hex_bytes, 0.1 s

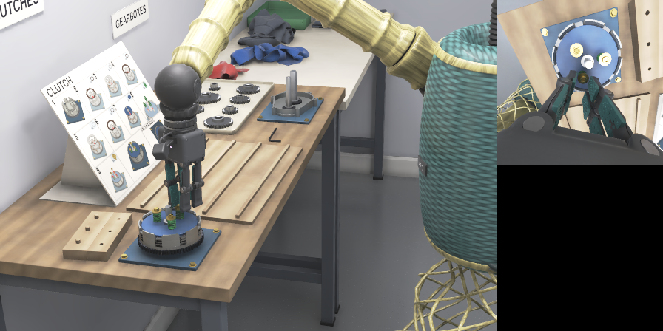R -150 697 1491, -1 100 0, -69 0 72, 22. Base. Camera 793, -1 39 92, 100 3 0

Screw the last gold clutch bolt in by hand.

7FB7FE7F5800800800CDE800800800
